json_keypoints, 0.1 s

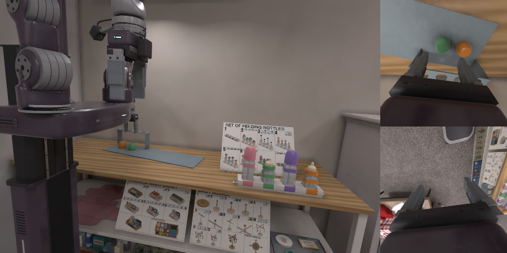R 330 -247 440, 0 0 -100, 0 100 0, 94. L -108 669 148, 1 6 -100, -98 19 0, 72. Base. Camera 545 -682 455, -16 97 -17, 98 17 5
{"right": {"points": [330.3, -246.4, 560.3, 330.2, -303.6, 440.4, 330.2, -189.6, 440.3]}, "left": {"points": [-109.0, 660.9, 268.1, -153.0, 677.5, 148.5, -62.7, 659.9, 148.2]}, "base": [0.0, 0.0, 0.000]}

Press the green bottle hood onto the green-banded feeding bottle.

{"right": {"points": [329.7, -246.3, 560.5, 329.6, -303.5, 440.6, 329.6, -189.5, 440.4]}, "left": {"points": [-109.3, 661.0, 268.0, -153.3, 677.5, 148.4, -63.0, 659.9, 148.1]}}
